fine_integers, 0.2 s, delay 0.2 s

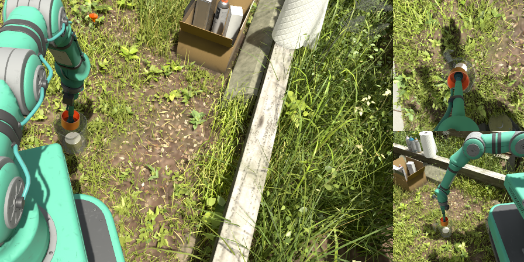R 224 590 146, -13 7 -99, 86 -49 -15, 0. Camera 199 -278 1257, 34 51 -79, 92 -37 15
22356,59034,14617,-26088,-15104,1195,0

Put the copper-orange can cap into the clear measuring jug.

22301,59019,7241,-27129,-15728,151,0
